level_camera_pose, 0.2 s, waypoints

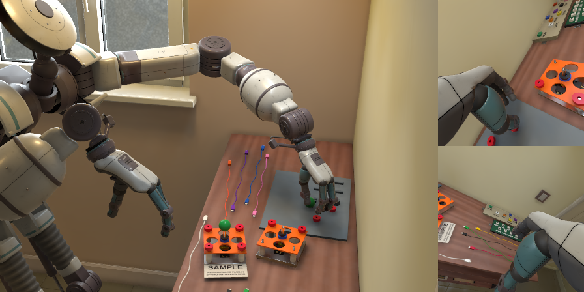R -170 741 1108, 0 100 0, 92 0 -40, 119, tips 21 -14 152, 30 130 154, 6 130 155. L 301 965 1531, 0 100 -1, -65 1 76, 34, tips 21 -31 153, 34 -85 155, 9 -85 154. Base. Camera 1059, 0 45 89, 100 -1 0
R457685527500600500592500460119t500500500i500500500m500500500 L575741633500600499435501576034t500500500i500500500m500500500 B500500500

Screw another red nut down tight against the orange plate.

L578744639500600499421501561034
